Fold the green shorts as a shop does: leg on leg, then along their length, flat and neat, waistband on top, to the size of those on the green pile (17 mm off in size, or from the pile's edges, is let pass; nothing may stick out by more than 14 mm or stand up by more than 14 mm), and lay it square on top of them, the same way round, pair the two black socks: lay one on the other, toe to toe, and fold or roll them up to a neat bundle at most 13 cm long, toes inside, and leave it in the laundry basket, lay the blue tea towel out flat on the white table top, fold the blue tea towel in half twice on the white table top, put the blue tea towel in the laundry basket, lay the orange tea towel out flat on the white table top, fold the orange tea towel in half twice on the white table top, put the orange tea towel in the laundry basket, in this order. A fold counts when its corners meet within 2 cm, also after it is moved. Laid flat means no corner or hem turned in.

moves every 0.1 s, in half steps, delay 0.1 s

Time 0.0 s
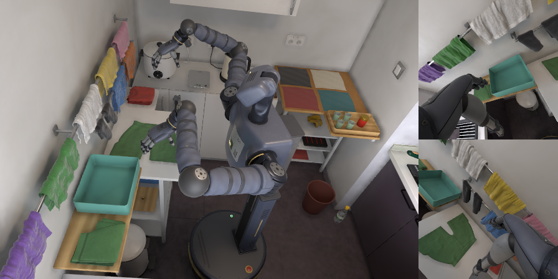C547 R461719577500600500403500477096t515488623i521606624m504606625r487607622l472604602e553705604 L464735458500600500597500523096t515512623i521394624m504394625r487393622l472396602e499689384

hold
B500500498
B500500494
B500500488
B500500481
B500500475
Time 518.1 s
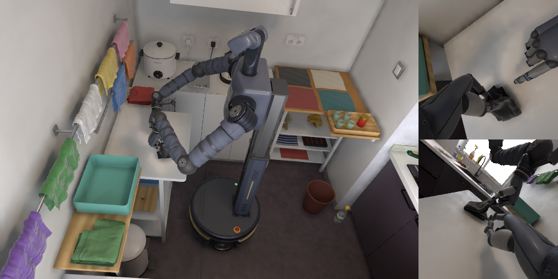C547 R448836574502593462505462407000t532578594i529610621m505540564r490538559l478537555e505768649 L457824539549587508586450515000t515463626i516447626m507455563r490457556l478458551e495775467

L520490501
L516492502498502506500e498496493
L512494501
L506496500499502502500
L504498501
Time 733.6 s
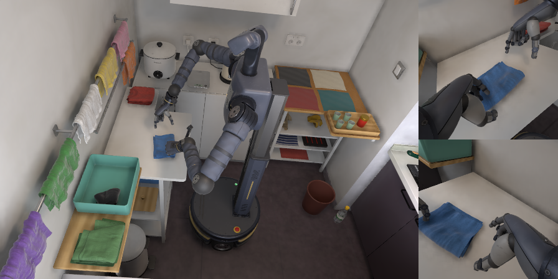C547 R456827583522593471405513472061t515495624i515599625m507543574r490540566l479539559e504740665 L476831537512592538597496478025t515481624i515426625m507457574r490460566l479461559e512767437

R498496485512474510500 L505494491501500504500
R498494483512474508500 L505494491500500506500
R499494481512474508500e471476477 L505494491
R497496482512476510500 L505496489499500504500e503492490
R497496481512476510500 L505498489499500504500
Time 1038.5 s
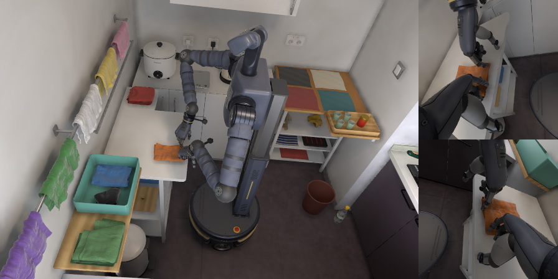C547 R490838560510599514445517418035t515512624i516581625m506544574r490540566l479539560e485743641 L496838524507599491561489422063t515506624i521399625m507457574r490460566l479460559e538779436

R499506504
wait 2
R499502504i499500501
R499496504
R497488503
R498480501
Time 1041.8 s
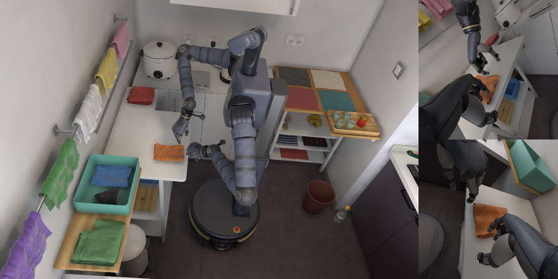C547 R486827558509599514445517418035t515512624i515581625m506544574r490540566l479539560e483734640 L504827526481597516570525433030t515484624i515422625m506457573r490460566l479461559e559773429

R495498495 L530498512521488522500
R493500494 L523500513520488524500
R495500495500502500500 L519502514520488524500
R495500495500504500500 L515506514517488521500
R494500492500504500500 L514512516513490520500
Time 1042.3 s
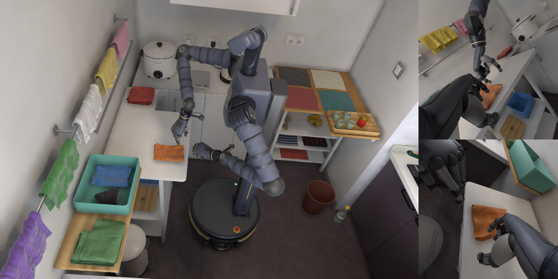C547 R485827556509599514444517419035t515512624i515581625m506544574r490540566l479539560e482734638 L509826530460586531568551448033t515486624i515420625m506457574r490460566l478461560e591772442

R492500492500504500500 L513518520511492520500e619494686
R492502492500506500500 L514526525513492520500e586492698
R491502489500506500500 L513530528514490523500e545496676
R489502487500506500500 L508530531517488528500e509506633
R489504487500506500500 L506532533517488528500e487516594
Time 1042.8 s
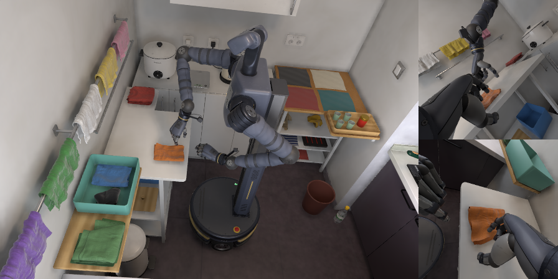C547 R483827553510599514440517422035t515512624i515581625m506544574r490540566l479539560e481735636 L513832536441573536561569460033t515486624i515420625m506457574r490460566l478461560e617770487

R491504487500508500500 L506534533518488526500e476526566
R493504488500508500500 L504534532518490526500e467534543
R494506490500506500500 L500534529516494525500e458544517
R494506492500506500500 L495532526512498524500e454546502
R495508495 L495526519509500519500e458540495
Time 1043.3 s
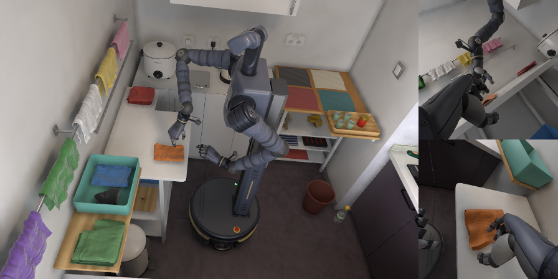C547 R481829550511598513435517426035t515512624i515581625m506544574r490540566l479539560e481738633 L513840544423550539544587477033t515486624i515420625m506457574r490460566l478461560e610778504

R497506495500502500500 L495518511507500512500e468528495
hold
L499502502
hold
hold
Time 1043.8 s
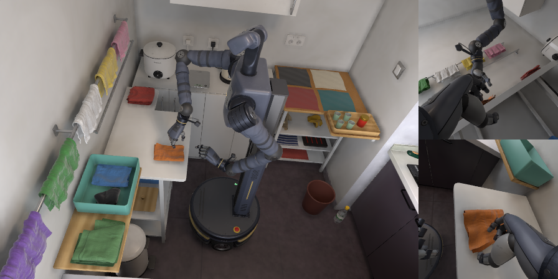C547 R480830550511598513434517427035t515512624i515581625m506544574r490540566l479539560e481739632 L512843547419542541538591481033t515486624i515420625m506457574r490460566l478461560e603784503

R500504500
R500508500
R499514502
R499518502
R502520501
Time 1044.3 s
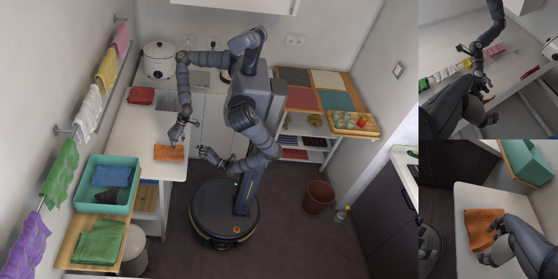C547 R480832550511598513434517427035t515512624i515581625m506544574r490540566l479539560e481740632 L512843547419542541538591481033t515486624i515420625m506457574r490460566l478461560e603784503

R502522501
R500520500
R500518500
R500514500
R500512500
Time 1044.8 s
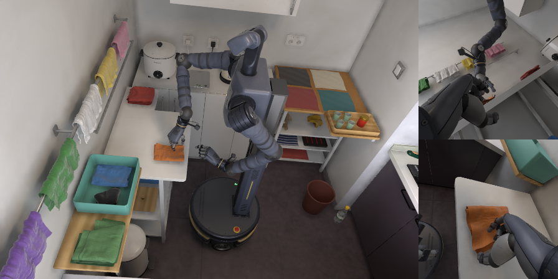C547 R480837550512598513434518427035t515512624i515581625m506544574r490540566l479539560e482744631 L512843546419542541538591481033t515486624i515420625m506457574r490460566l478461560e603784503

hold
hold
hold
R504502501
R508502500i500502501
R513502499e500502500
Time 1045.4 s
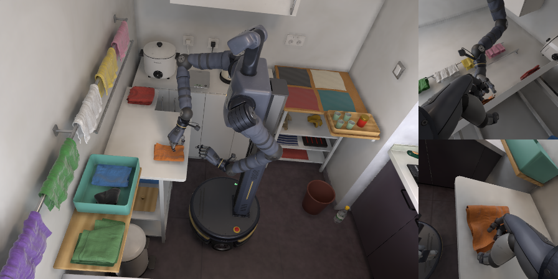C547 R480838550511599513434517427035t515512624i515581625m506544574r490540566l479539560e482745631 L512843547419542541538591481033t515486624i515420625m506457574r490460566l478461560e603784503

R517502498i500501501e501504498
R521504500e501506498
R521504500e502506501
R523504500501500498500e502508499
R520504501i501499500e502506501
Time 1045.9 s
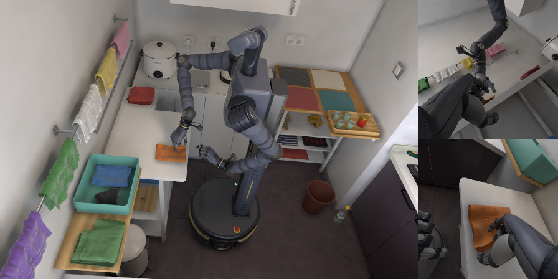C547 R484838549511599513434516427036t515512624i514583626m506544574r490540566l479539560e483746631 L512843547419542541538591481033t515486624i515420625m506457574r490460566l478461560e603784503

R520504501i501498500e502508501
R522504502e502508499
R523504500
R521504500i501498500
R521504500
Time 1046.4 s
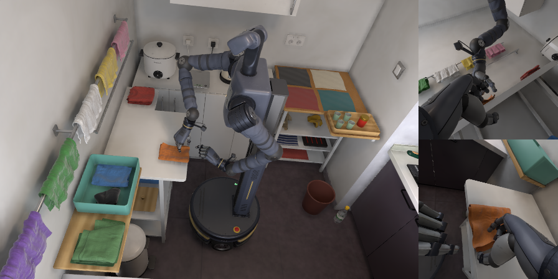C547 R489838549511599512434516427036t515512624i515582626m506544574r490540566l479539560e483748632 L512843547419542541538591481033t515486624i515420625m506457574r490460566l478461560e603784503

R518504501
R516504502
R512504501i501499500
hold
hold
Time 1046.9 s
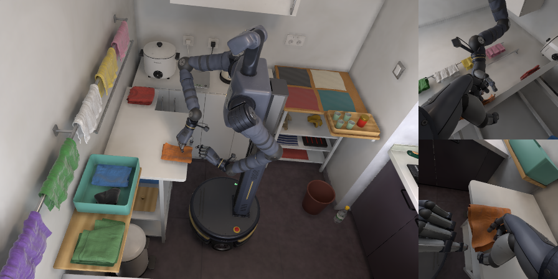C547 R493838549511599512434516427035t515512624i515581625m506544574r490540566l479539560e484750632 L512843547419542541538591481033t515486624i515420625m506457574r490460566l478461560e603784503

hold
R506504502
R508504502i500501500
R508504502
R508504502
R508504502
R506504502
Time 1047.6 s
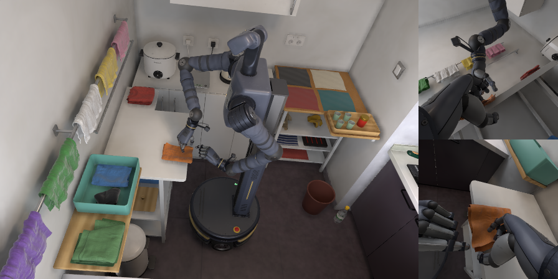C547 R494838549511599512434516427035t515512624i515581625m506544574r490540566l479539560e484751632 L512843547419542541538591481033t515486624i515420625m506457574r490460566l478461560e603784503

R504504501
hold
hold
R501498502i501499500
R501492502
R499490502
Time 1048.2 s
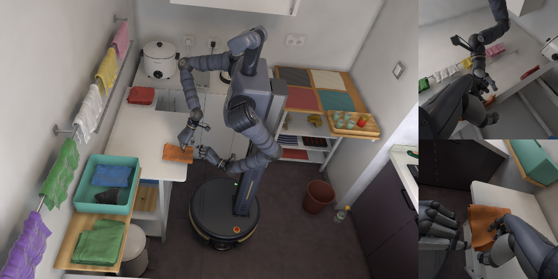C547 R494837549511599513434517427035t515512624i515581625m506544574r490540566l479539560e484751632 L512843547419542541538591481033t515486624i515420625m506457574r490460566l478461560e603784503

R498488499
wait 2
Ri499500500
hold
R499498502
R498488506
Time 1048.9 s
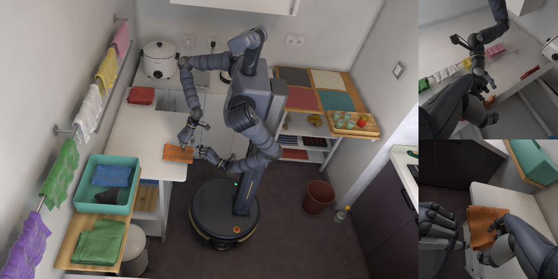C547 R494836549511599513434517427035t515512624i515581625m506544574r490540566l479539560e484749632 L512843547419542541538591481033t515486624i515420625m506457574r490460566l478461560e603784503

R499476512e497478512
R497464520e497466520
R495456526498502499500e500460531
R490454535494504507500
R488458542488504513500
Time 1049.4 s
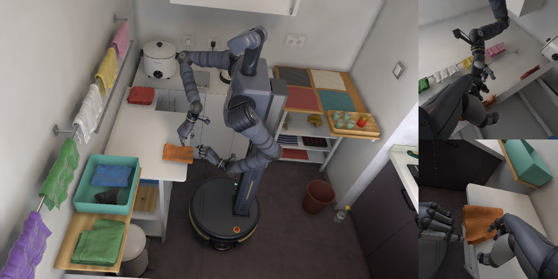C547 R493827554511599511433516427035t515512624i515581625m506544574r490540566l479539560e484743637 L512843546419542541538591481033t515486624i515420625m506457574r490460566l478461560e603784503

R485462548483504516500
R481466553480506519500
R478468556480506521500
R478472558480506519500
R476476558480506519500e585492582
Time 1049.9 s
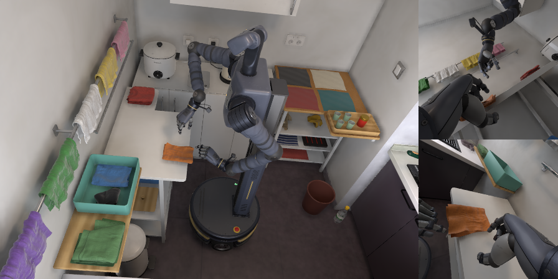C547 R487817567494600495429492430035t515512624i515581625m506544574r490540566l479539560e497740659 L512843547419542541538591481033t515486624i515420625m506457574r490460566l478461560e603784503

R476480558480506521500e590494573
R478484558480504519500
R480486559480504519500
R480488559482506520500
R482490559484506520500
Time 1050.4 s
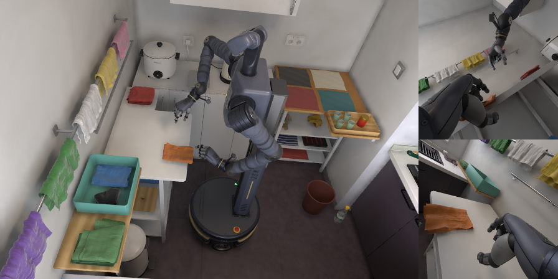C547 R480812582476594477430467437035t515512624i515581625m506544574r490540566l479539560e521739678 L512843547419542541538591481033t515486624i515420625m506457574r490460566l478461560e603784503

R482492559484504520500
R482494557485502519500
R485498546488502513500
R489500532491502510500
R494498515
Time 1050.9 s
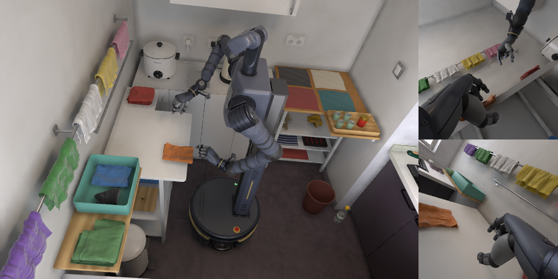C547 R476810596461586467434449445035t515512624i515581625m506544574r490540566l479539560e541739685 L512843547419542541538591481033t515486624i515420625m506457574r490460566l478461560e603784503

hold
hold
R501500498
hold
L496500501
L489502503e490508491
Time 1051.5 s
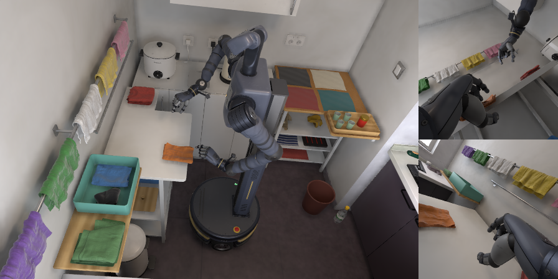C547 R475810597460585466435447445035t515512624i515581625m506544574r490540566l479539560e543739685 L512843547419542541538591481033t515486624i515420625m506457574r490460566l478461560e603784503

L480502505499500502500e483514485
L476502504501500502500e481516486
L474502505e479518486
L471502507e478518483
L471502507499500502500e476518481
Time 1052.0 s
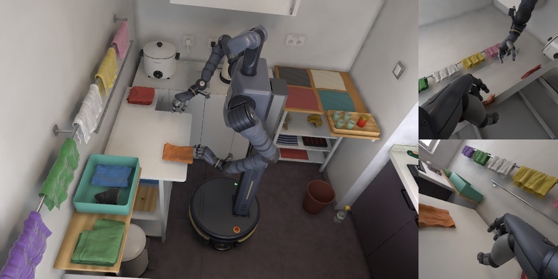C547 R475810597460585466435447445035t515512624i515581625m506544574r490540566l479539560e543739685 L507844548419541541537591481033t515486624i515420625m506457574r490460566l478461560e599788500

L471500507e476518481
L472500505e480516484
L474498505e480512488
L481498503e484510489
L485498502e488506490
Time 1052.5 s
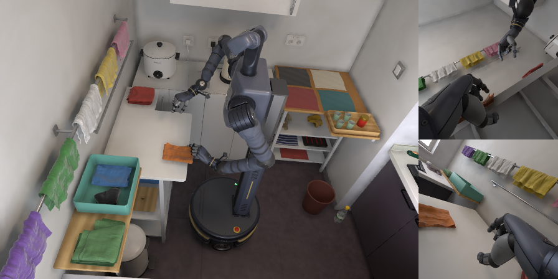C547 R475810597460585466435447445035t515512624i515581625m506544574r490540566l479539560e543739685 L499844549418541541536591481033t515486624i515420625m506457574r490460566l478461560e594792496

hold
hold
hold
Lt500495500i500505500
hold
L502498499501500498500t500495500i500505500
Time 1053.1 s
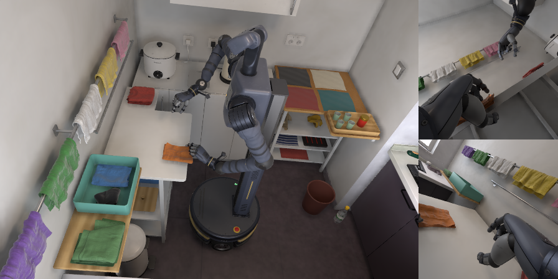C547 R475810597460585466435447446035t515512624i515581625m506544574r490540566l479539560e543739685 L497844550418541541536591481032t515486624i515421626m506457574r490460566l478461560e592793494

Lt500496500i500505500
L502496499499500498500t500496500i500505500
L503496497499500498500t500496500i500505500
L505498497499500498500t500496500i500506500
L504498499499500498500t500496500i500506500
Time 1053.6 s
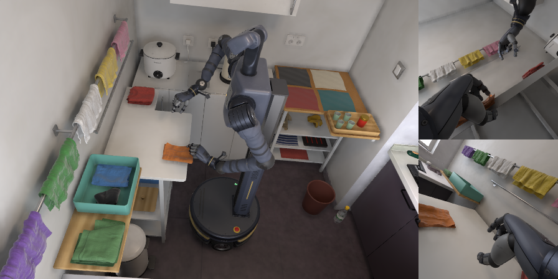C547 R475810597460585466435447445035t515512624i515581625m506544574r490540566l479539560e543739685 L497843549419542541538591481021t515479624i515429626m506457574r490460566l478461560e593792494

L502496499499500498500t500496500i500506500
L502496499499500498500t500496500i500506500
L503498497t499496500i500506500
L505498497499500498500t499496500i500506500
L503496497t500495500i501506500
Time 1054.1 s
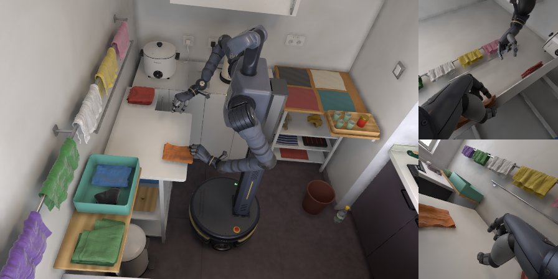C547 R475810597460585466435447446035t515512624i515581625m506544574r490540566l479539560e543739685 L498842549420545540540590480011t515473624i515438626m506457574r490460566l478461560e595791493

L502496499499500498500t500495500i501507500
Lt500495500i501507500
L502498501501500498500t500495500i501507499
Lt500495500i501509498
Lt500494500
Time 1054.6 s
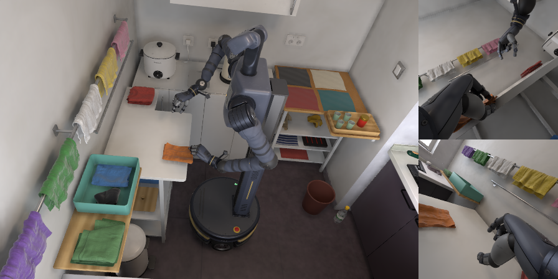C547 R475810597460585466435447445035t515512624i515581625m506544574r490540566l479539560e543739685 L499842548421546540541589479001t515466625i516444627m506457574r490460566l478461560e597790493

Lt500494500i500504499
Lt500492499
Lt501491497i502510497
Lt502482493i504521492m500500497r500500497l501500498
Lt503474488i506530486
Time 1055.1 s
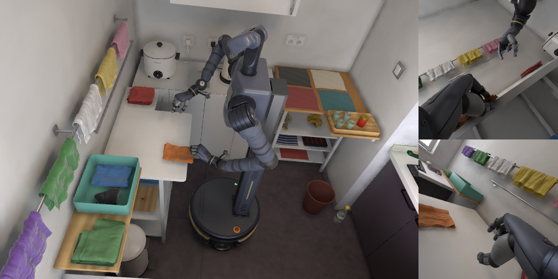C547 R475810597460585466435447445035t515512624i515581625m506544574r490540566l479539560e543739685 L499842548421546540541589479000t515463625i516444627m506457574r490460566l478461560e597790493

Lt503472488i506532485m500500497r500500497l501500497
Lm500500497r500500497
Lm500500497r500500497l500500498
Lm500500497r500500497l500500498
Lm500500497r500500497l500500498
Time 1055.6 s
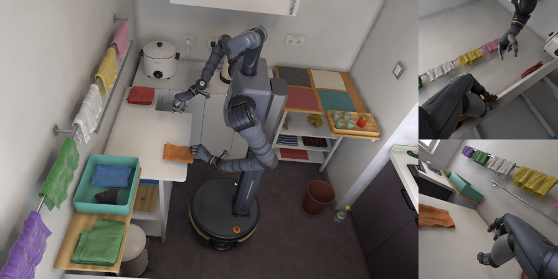C547 R475810597460585466435447445035t515512624i515581625m506544574r490540566l479539560e543739685 L499841548421546540541589479000t515462625i516445626m506457569r490460562l479460556e597790493

Lm500500497l500499498
L496494499499500496500m500500497r500499497l500499498
L492482498498500493500m500500497l500499498
L486468498498500491500m500499498l500499498
L482458499498500491500r500499499
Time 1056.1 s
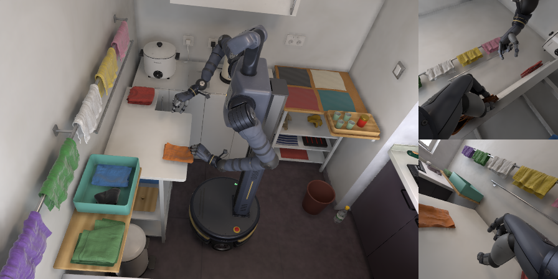C547 R475810597460585466435447446035t515512624i515581625m506544574r490540566l479539560e543739685 L498840548422548540543588479000t515462625i517446626m506456564r490459558l478459553e598789492

L475454499500500492500m500499499l500499499
L471454498501500490500r499499499
L468454497500500492500r499499499
L466456497500500492500
L462456496500500492500r500499499
